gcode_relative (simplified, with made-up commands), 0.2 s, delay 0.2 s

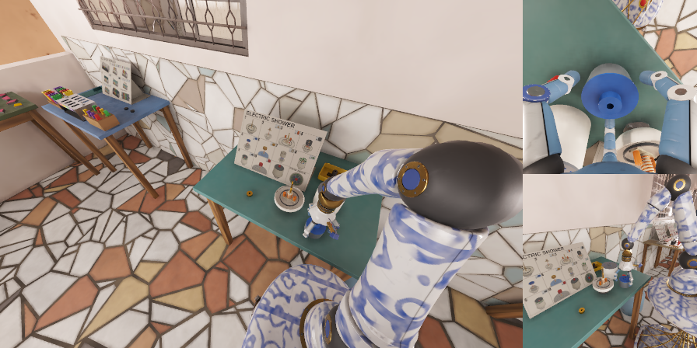R 380 71 860, 0 0 -100, 1 100 0, 96, tips 0 -56 146, 48 28 146, -48 28 146. Base. Camera 14 177 1528, 63 22 -75, 33 -94 0

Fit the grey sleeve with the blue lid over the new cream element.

G91 G1 X0.0 Y0.0 Z0.0 A0.0 B0.0 C0.0 S88.0
M100 (thumb) 0.0 5.4 0.1
M100 (index) -4.3 -2.7 0.0
M100 (middle) 4.3 -2.6 0.0
